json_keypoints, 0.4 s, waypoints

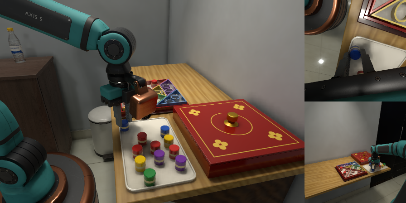R 460 -71 40, 0 0 -100, 80 60 0, 26. Camera 499 -579 366, 8 88 -46, 100 -10 0
{"arm": {"points": [460.1, -71.1, 160.3, 441.1, -84.9, 40.4, 478.0, -57.3, 40.2]}}

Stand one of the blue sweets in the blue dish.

{"arm": {"points": [492.3, -43.4, 204.2, 474.6, -56.2, 84.3, 509.0, -30.5, 84.1]}}
